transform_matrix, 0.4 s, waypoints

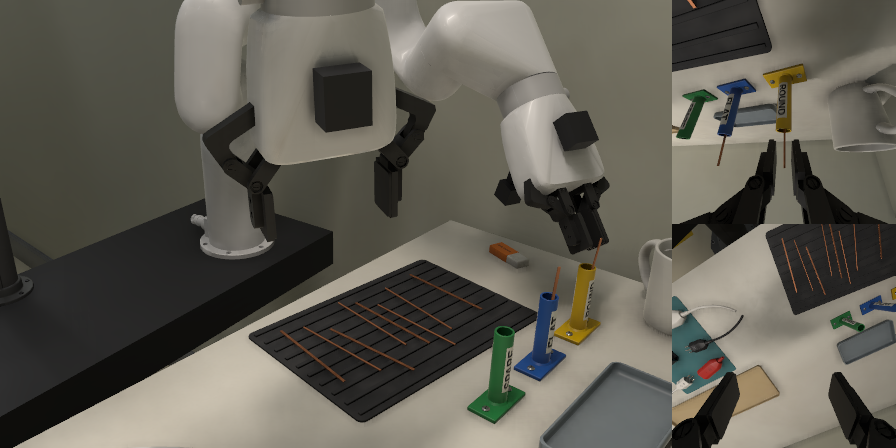R 530 -25 243, -2 7 -100, 56 83 5, 89. L 625 320 126, 58 -31 -75, 44 90 -3, 16. Camera 825 -405 445, -55 73 -41, 80 60 0
right matrix: -0.829 0.559 -0.015 0.530 0.557 0.828 0.073 -0.025 0.053 0.052 -0.997 0.243; gripper: 0.089
left matrix: -0.687 0.435 0.581 0.625 0.311 0.900 -0.306 0.320 -0.657 -0.030 -0.754 0.126; gripper: 0.016

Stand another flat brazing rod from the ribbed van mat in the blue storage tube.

left matrix: -0.662 0.476 0.580 0.609 0.364 0.880 -0.307 0.326 -0.656 0.008 -0.755 0.137
